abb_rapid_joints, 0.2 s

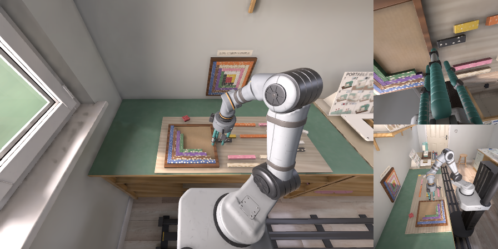R joints 51 -72 19 123 -10 44 -22, 431 -9 867, -1 1 -100, 51 -86 -2, 48. Torso joints 690. Base. Head 0 50. Camera 16 169 1519, 64 0 -77, 0 -100 0
MoveAbsJ [50.7,-72.2,19.2,123.4,-10.1,44.1,-21.7], vmax, fine, tool0;
g_MoveTo 48.2;
Set_torso [689.5];
Set_base [0.0,0.0,0.0];
Set_head [0.0,50.5];

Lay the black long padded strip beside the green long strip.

MoveAbsJ [54.1,-66.7,21.1,121.0,-11.3,44.4,-30.4], vmax, fine, tool0;
Set_base [0.0,0.1,0.0];
